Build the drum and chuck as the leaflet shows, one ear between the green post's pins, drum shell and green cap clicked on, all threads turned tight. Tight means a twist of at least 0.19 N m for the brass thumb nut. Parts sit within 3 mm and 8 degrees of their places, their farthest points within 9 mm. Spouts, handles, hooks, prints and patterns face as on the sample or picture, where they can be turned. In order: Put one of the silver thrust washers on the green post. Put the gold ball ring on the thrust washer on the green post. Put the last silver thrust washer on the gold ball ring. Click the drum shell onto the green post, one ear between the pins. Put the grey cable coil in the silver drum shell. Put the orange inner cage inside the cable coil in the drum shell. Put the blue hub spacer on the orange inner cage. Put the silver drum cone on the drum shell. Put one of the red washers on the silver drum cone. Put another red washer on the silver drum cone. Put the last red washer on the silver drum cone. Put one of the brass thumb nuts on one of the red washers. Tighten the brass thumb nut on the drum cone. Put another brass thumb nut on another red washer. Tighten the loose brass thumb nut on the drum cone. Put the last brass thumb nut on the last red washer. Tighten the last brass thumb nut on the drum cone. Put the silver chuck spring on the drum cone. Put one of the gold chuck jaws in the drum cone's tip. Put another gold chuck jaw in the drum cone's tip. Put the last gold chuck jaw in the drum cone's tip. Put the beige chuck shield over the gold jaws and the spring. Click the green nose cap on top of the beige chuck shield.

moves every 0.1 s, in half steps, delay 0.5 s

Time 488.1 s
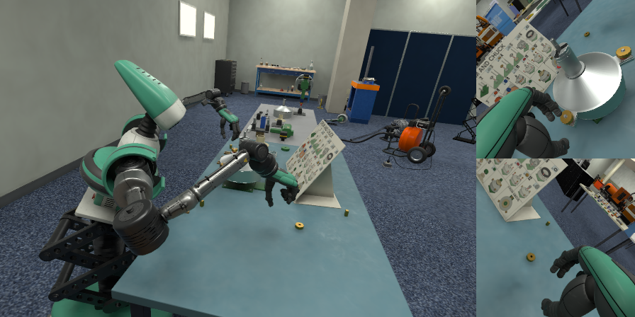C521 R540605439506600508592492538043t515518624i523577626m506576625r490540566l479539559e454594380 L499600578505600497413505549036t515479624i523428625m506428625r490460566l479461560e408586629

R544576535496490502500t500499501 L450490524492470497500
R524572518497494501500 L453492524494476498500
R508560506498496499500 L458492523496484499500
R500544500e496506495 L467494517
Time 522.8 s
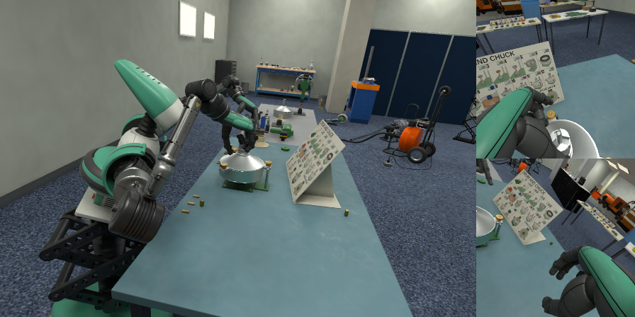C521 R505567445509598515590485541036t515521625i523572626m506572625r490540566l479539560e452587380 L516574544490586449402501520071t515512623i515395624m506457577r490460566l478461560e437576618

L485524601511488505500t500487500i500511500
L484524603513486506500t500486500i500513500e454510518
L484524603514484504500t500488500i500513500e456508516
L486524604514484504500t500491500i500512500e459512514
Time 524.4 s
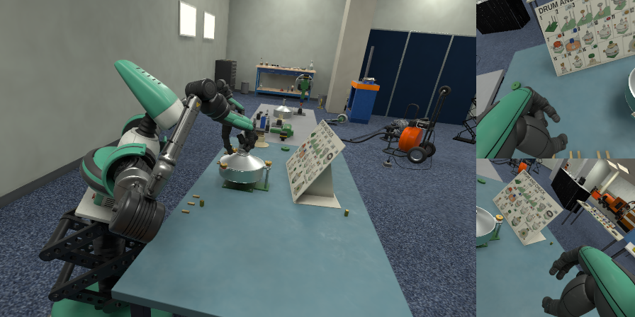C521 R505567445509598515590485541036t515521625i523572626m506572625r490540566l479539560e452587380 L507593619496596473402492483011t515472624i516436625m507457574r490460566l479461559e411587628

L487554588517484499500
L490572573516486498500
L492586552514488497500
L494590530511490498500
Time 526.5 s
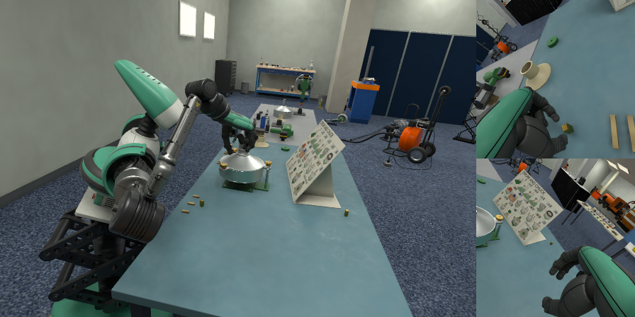C521 R505567445509598515590485541036t515521625i523572626m506572625r490540566l479539560e452587380 L503632663500600500407500463012t515473624i515434625m506457575r490460566l479461560e399596630

L499500502t499497500i500504500
Li500504500
Lt500497500i501504500
Lt500497500i500504500
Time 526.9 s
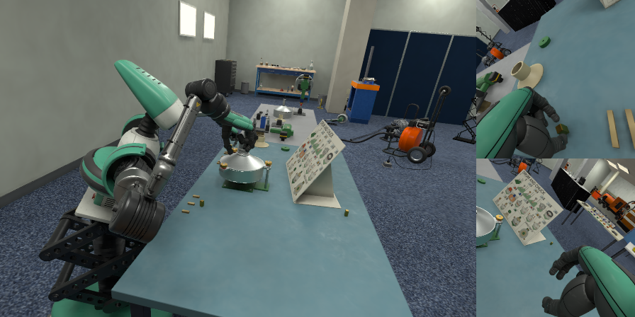C521 R505567445509598515590485541036t515521625i523572626m506572625r490540566l479539560e452587380 L504638663500600500405500470010t515471624i515435625m506457575r490460566l479461560e400597630

Lt500497500i500504500
Lt500499499i500502499r500500499
Lt501494498i501506497m500500498r500500498l500500498
L498498499t502490497i502510496m500500497r500500497
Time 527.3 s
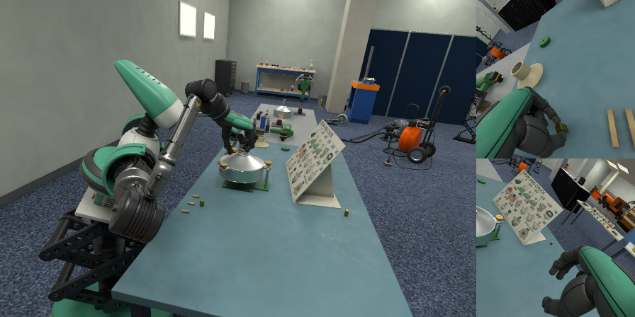C521 R505567445509598515590485541036t515521625i523572626m506572625r490540566l479539560e452587380 L504639663500600500405500470004t515467624i516440625m506457575r490460566l479461560e400597630

L498484499m500500497r500500497l500500497
L501462498t501490497m500500497r500500497
L501434498500502500500m500500497r500500497l501499497
L501412496500506500500m500500497r500500497
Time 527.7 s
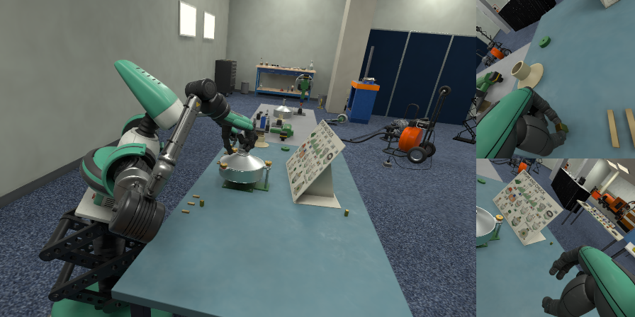C521 R505567445509598515590485541036t515521625i523572626m506572625r490540566l479539560e452587380 L504638663500600500405500470002t515467624i516442626m506457575r490460566l479461560e400597630

L501400484500514500500m500500497r500500497l501499498
L503398471500520500500m500500497r500499497l500500498
L503406452499522502500
L506416434499524502500m500500497r500499498l500500498
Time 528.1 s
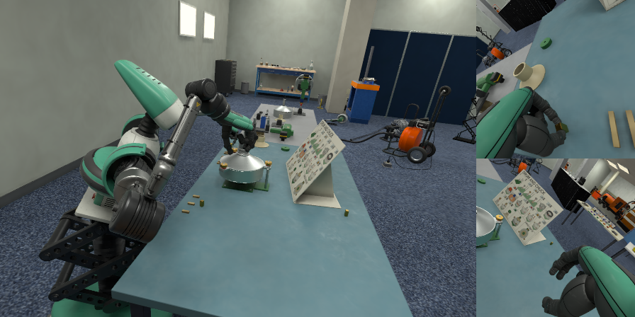C521 R505567445509598515590485541036t515521625i523572626m506572625r490540566l479539560e452587380 L504636663500600500405500470001t515466624i516443625m506457572r490460563l479461557e400597630

L509430419500526500500
L509444407500526500500
L509456400500526500500m500499498r499499499l500499499e513486499
L509462397500526500500e516486498
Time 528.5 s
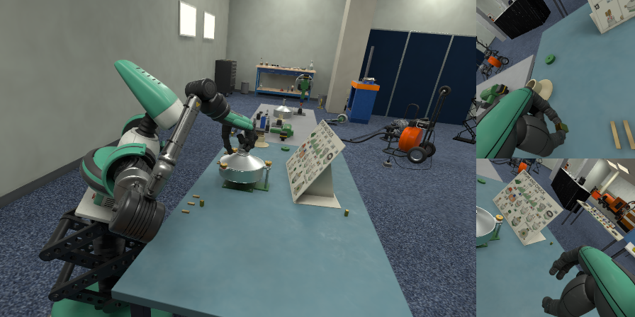C521 R505567445509598515590485541036t515521625i523572626m506572625r490540566l479539560e452587380 L504615659501600500402501478001t515465624i516443625m506456568r490460559l479460554e404594630

L510466396499526502500e521486497
L510470396499524502500r500499499l500499499e527488496
L511466397498524499500e529486496
L509468397498526499500e533484493
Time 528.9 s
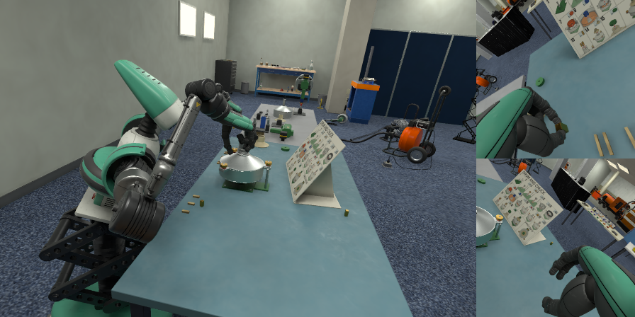C521 R505567445509598515590485541036t515521625i523572626m506572625r490540566l479539560e452587380 L506599643500600500400500497001t515465624i516443625m507456565r490459557l479460552e409591629

L510466396499526502500e537480488
L510466396499526502500e540476483
L510468396500526500500
L511470397498524499500
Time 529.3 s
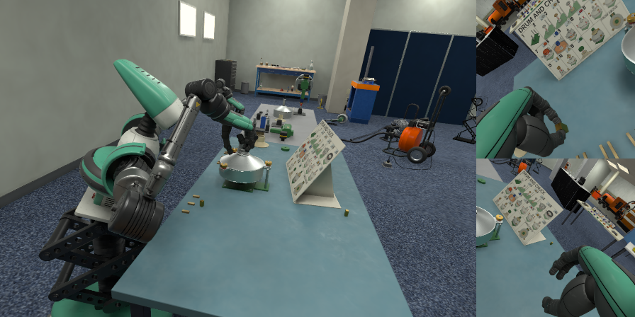C521 R505567445509598515590485541036t515521625i523572626m506572625r490540566l479539560e452587380 L508592620500600501401500516001t515465624i516443625m507455563r490458557l478459551e413588628

L510464396498524499500
L509466397500526500500
L509466397500526500500e553472468
L510468396497524501500e551468464
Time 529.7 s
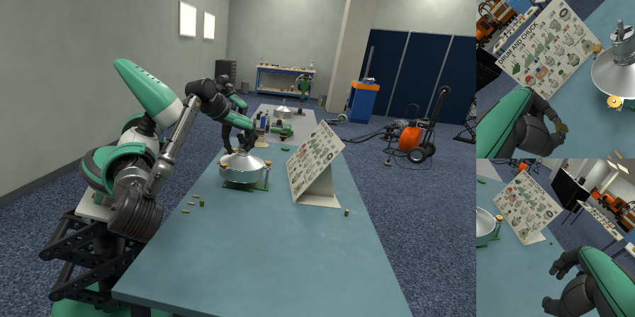C521 R505567445510598515590485541036t515521625i523572626m506572625r490540566l479539560e451587380 L510585598500600500406500534001t515465624i516443625m507455563r490458556l478458551e421584626

L510470396497522501500e551470460
L509472400498520499500e551474457
L509482412500512500500e541478460
L509490426500506500500e528482468
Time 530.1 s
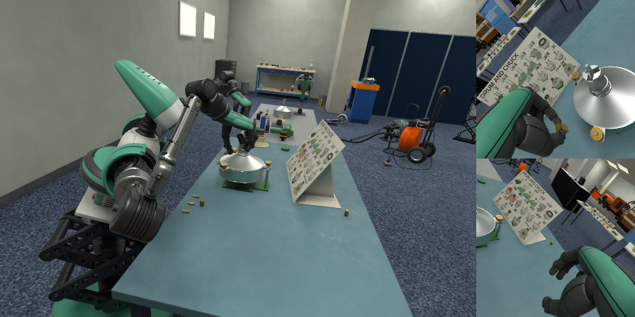C521 R505567445509598515590485541036t515521625i523572626m506572625r490540566l479539560e452587380 L512578575500600501414500552001t515465624i516443625m507455563r490458556l478458551e432579621

L504504455
L499514480
L499514494
L500504500498500499500
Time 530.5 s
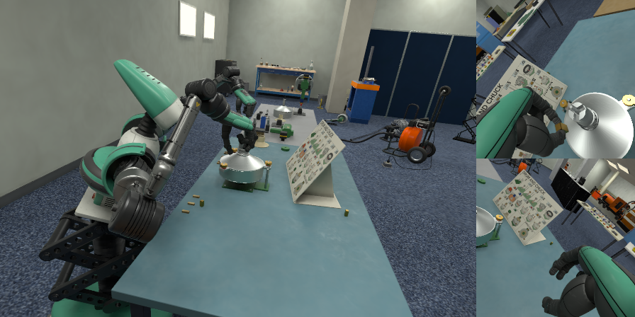C521 R505567445509598515590485541036t515521625i523572626m506572625r490540566l479539560e452587380 L514571553500600500424500565001t515465624i516443625m507455563r490458556l478458551e443573612

hold
hold
L496506499501494498500
L494518498499490497500
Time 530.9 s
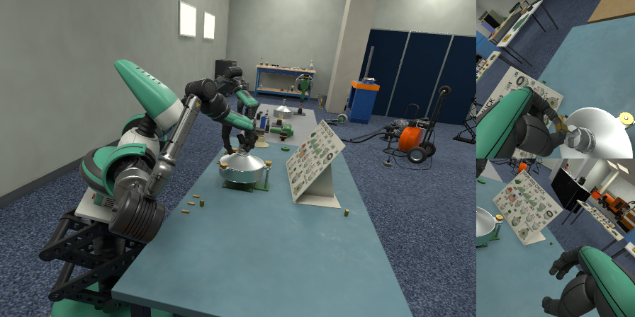C521 R505567445509598515590485541036t515521625i523572626m506572625r490540566l479539560e452587380 L515572542500600500426499567001t515465624i516443625m507455563r490458556l478458551e448570608

L496526499499490497500
L501532503
L501526503500498500500
L502518501
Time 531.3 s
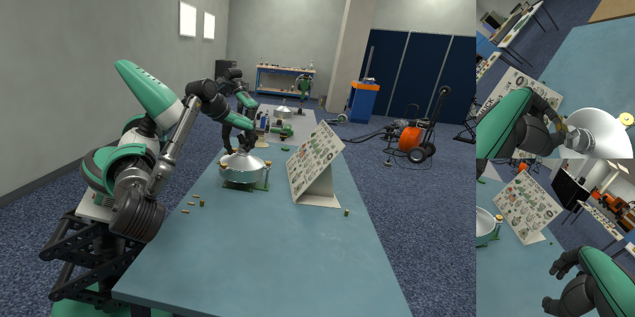C521 R505567445509598515590485541036t515521625i523572626m506572625r490540566l479539560e452587380 L515573541500600500426500567001t515465624i516443625m507455563r490458556l478458551e447571608

L500510500
hold
hold
hold
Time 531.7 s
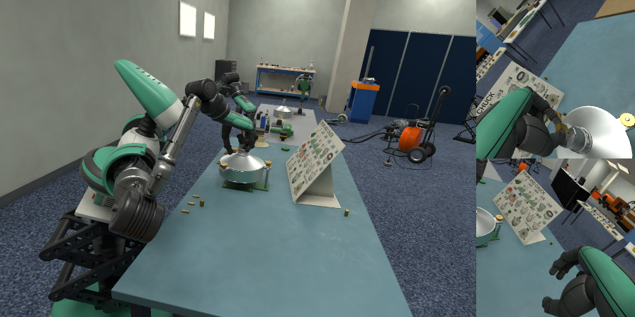C521 R505567445509598515590485541036t515521625i523572626m506572625r490540566l479539560e452587380 L514578541502600500422501563001t515465624i516443625m507455563r490458556l478458551e446573611

L500504500
L499512502500498500500
L499514502
L498512499
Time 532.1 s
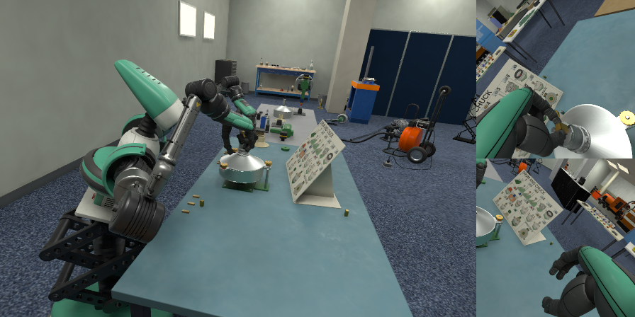C521 R505567445509598515590485541036t515521625i523572626m506572625r490540566l479539560e452587380 L514581542502600500422502562001t515465624i516443625m507455563r490458556l478458551e445575612

hold
L500502500
hold
Lt502490497m500500499r500499500
Lt502493498i501507498
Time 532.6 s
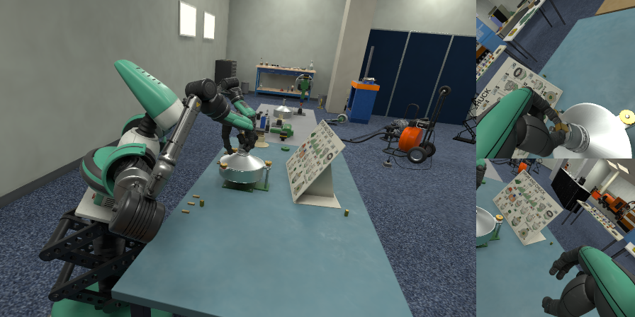C521 R505567445509598515590485541036t515521625i523572626m506572625r490540566l479539560e452587380 L514583542502600500421501562001t515465624i516443625m507455563r490458556l478458551e445576613

L500504500t500498499i500502499m500499500r499500500
L500508500t500501500i500499500m500500501r500501500
Li500499500
Lt500502500i500498500
Lt500503500i500498500
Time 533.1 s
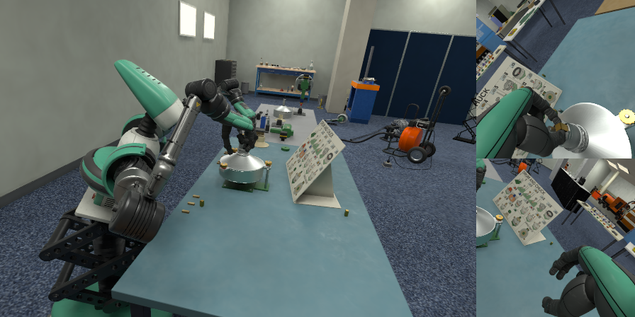C521 R505567445509598515590485541036t515521625i523572626m506572625r490540566l479539560e452587380 L514584542502600500421502562001t515465624i516443625m507455563r490458556l478458551e445576613

Lt500504500i500496500
Lt500504500
Li499496500
Li499496500
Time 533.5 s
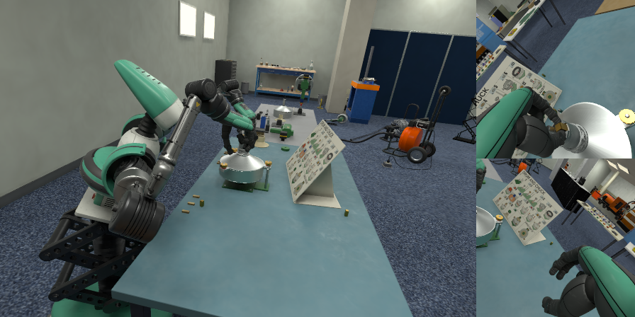C521 R505567445509598515590485541036t515521625i523572626m506572625r490540566l479539560e452587380 L515585542502600499421502562003t515466624i516442625m507455563r490458556l478458551e445577613

Lt500499500
hold
Lt500500501i499496501m500501511r500502510l501503509
Lt500496500i500502500m500501510r500502509l501503508
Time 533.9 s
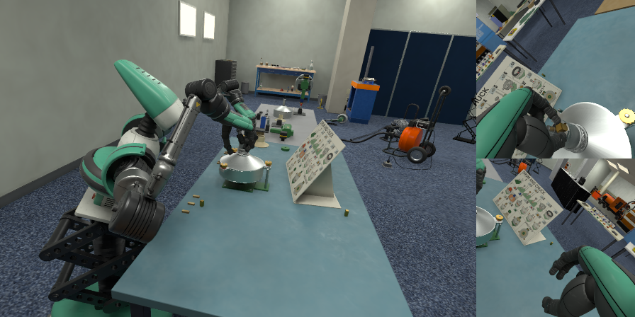C521 R505567445509598515590485541036t515521625i523572626m506572625r490540566l479539560e452587380 L515585542502600500421502562007t515470624i517439625m507455564r490458556l478458551e445577613

Lt501492498i501507498m500501505r500500505l501501504
L500498500t500502500i500500501m499500502r500500502l500500502
L500484500i499497501m500500502r500500502l500500502
L498466499m500500502l500500502
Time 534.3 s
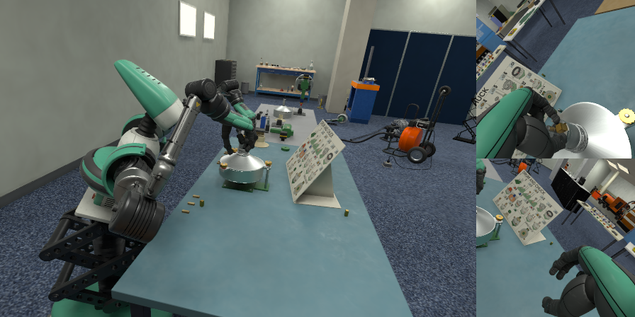C521 R505567445509598515590485541036t515521625i523572626m506572625r490540566l479539560e452587380 L514585542502600500421502562010t515471624i516436624m507455564r490458556l478458551e445577613

L498452499t500502501l500500501e501474488
L499446502
L498452503500498500500
L492462509498496499500
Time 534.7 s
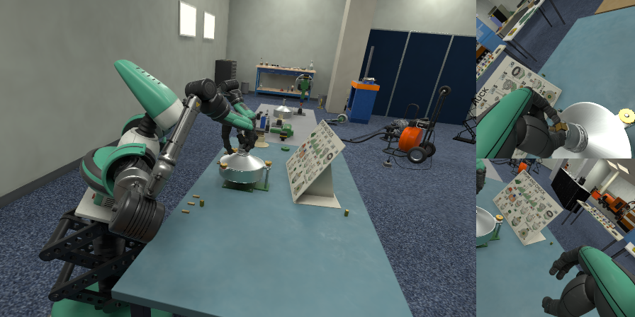C521 R505567445509598515590485541036t515521625i523572626m506572625r490540566l479539560e452587380 L514585542501600500421501562003t516466623i516439624m506457572r490459564l479461557e445577613

L472472532497488498500
L452476557496476495500
L438484574494468494500
L432490580494466494500e416516550
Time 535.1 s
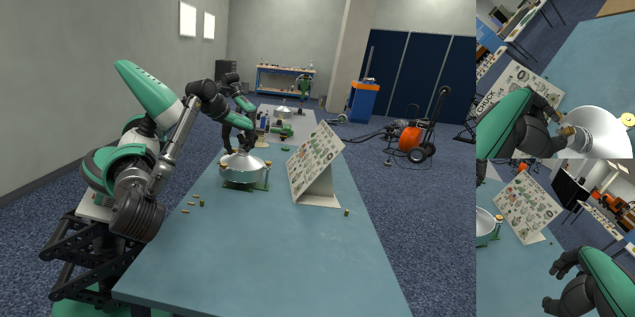C521 R505567445509598515590485541036t515521625i523572626m506572625r490540566l479539560e452587380 L514577542502600500421501562011t515472624i515434625m507457574r490460566l479461559e445572610

L431494581493466496500e412520545
L432496580493466496500e411526539
L432496580493464496500
L432496580492464497500
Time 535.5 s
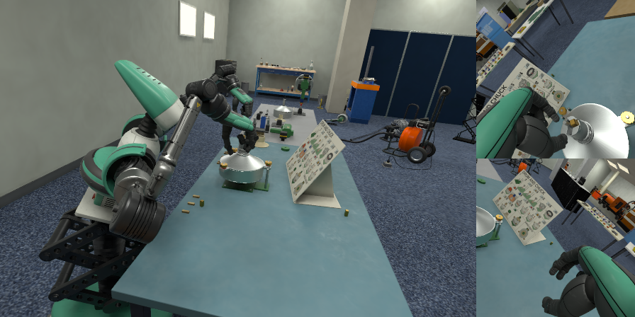C521 R506567445509598515590485541036t515521625i523572626m506572625r490540566l479539560e452587380 L509569548504600498416504554011t515472625i515434625m507457574r490460566l479461560e440571614

L435498579492466497500
L437498576492468497500
L445498567494478498500
L454498554497488501500
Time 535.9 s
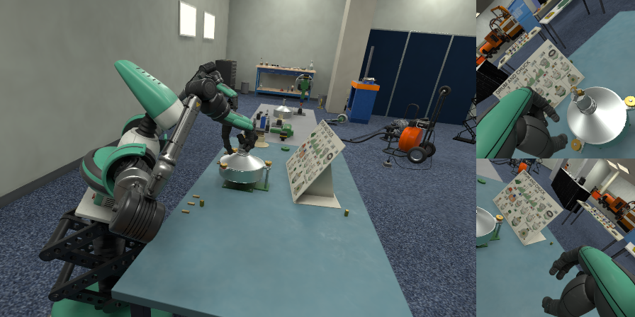C521 R505567445509598515590485541036t515521625i523572626m506572625r490540566l479539560e452587380 L495568566509599494405511530011t515472625i515434625m507457574r490460566l479461560e421576624

L468498537499494502500
L480498523
L492500512
L498500503
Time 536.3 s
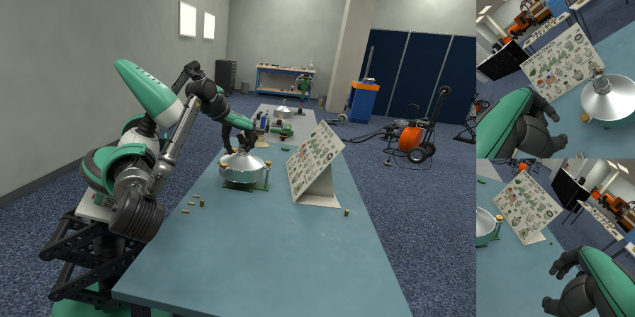C521 R505567445509598515590485541036t515521625i523572626m506572625r490540566l479539560e452587380 L481567583515598491401515504011t515472625i515434625m507457574r490460566l479461560e404584628

hold
hold
B502501501
L500498500 B510504504
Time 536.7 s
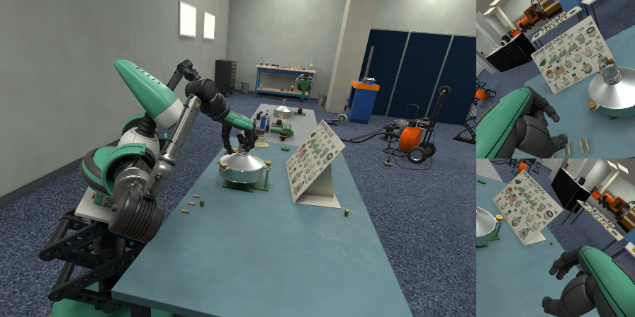C521 R505567445509598515590485541036t515521625i523572626m506572625r490540566l479539560e452587380 L473567592516598490401515498011t515472625i515434625m507457574r490460566l479461560e397588629

B519509509
B527512512
B529514514
B528513513
B521510510
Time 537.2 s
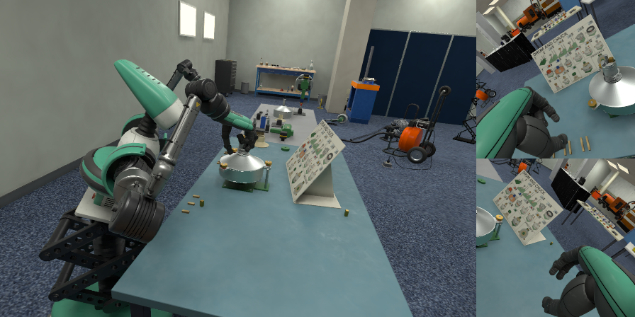C521 R505567445509598515590485541036t515521625i523572626m506572625r490540566l479539560e452587380 L473567592515598490401515498011t515472625i515434625m507457574r490460566l479461560e397588629

B512505505
hold
B500500501
B501501501
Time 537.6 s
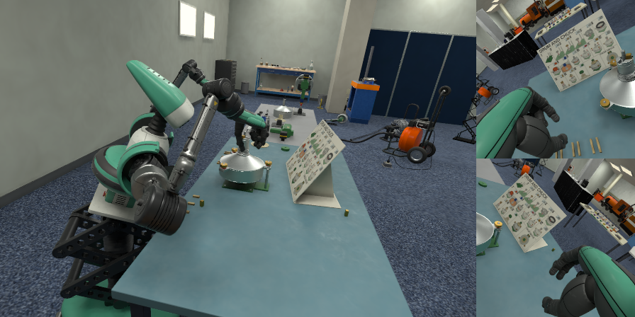C521 R516567456509598515589485544036t515521625i523572626m506572625r490540566l479539560e465587389 L479567602515598490401515495011t515472625i515434625m507457574r490460566l479461560e401588636

B503501501
B504502501
B504502502
B505502502
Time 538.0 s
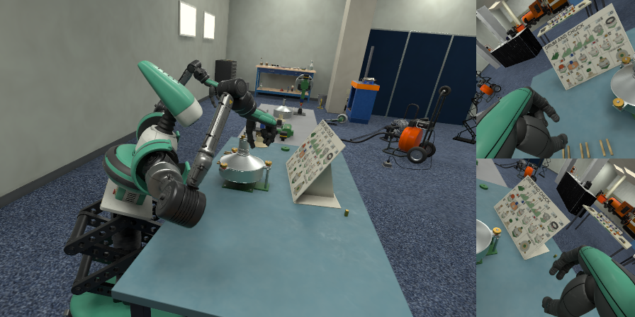C521 R523567463508598515588485545036t515521625i523572626m506572625r490540566l479539560e472587395 L483567608515598490401515493011t515472625i515434625m507457574r490460566l479461560e404588640

B506502503
B506503503
B507503503
B508504504
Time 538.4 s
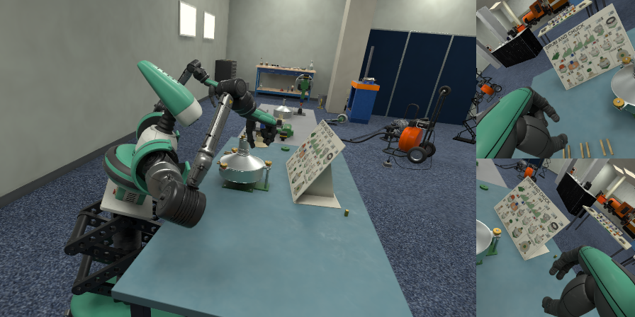C521 R523567463508598516588485546036t515521625i523572626m506572625r490540566l479539560e473587395 L483567609516598491401515492011t515472625i515434625m507457574r490460566l479461560e404588641

B508504504
B508504504
B509504504
B510504504
